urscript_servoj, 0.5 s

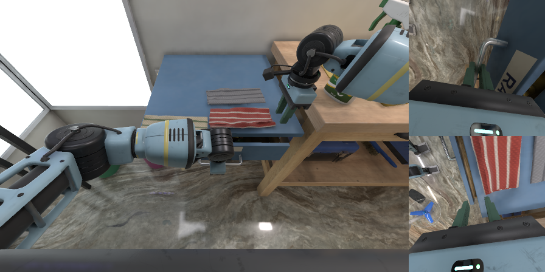R joints 120 42 -88 88 -90 92 -44, 576 -250 210, 0 1 -100, 100 0 0, 35. L joints 101 5 -97 86 57 -78 -4, 497 -41 23, 23 0 -97, 97 0 23, 12. Torso joints 356. Base. Head 0 52. Camera 207 0 570, 62 0 -79, 0 -100 0
servoj([2.0983, 0.7293, -1.5287, 1.5335, -1.5743, 1.6033, -0.7714]) # right
rq_move(174) # right
servoj([1.7583, 0.0952, -1.6996, 1.4966, 0.9941, -1.3693, -0.0668]) # left
rq_move(228) # left
set_torso([0.356])
set_base([0.000, 0.000, 0.0000])
set_head([0.0000, 0.9062])

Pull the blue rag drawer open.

servoj([2.0986, 0.7300, -1.5285, 1.5351, -1.5743, 1.6034, -0.7705]) # right
servoj([1.7360, 0.1168, -1.7152, 1.6441, 0.9484, -1.4274, 0.0518]) # left
rq_move(255) # left
set_base([0.000, 0.000, -0.0001])
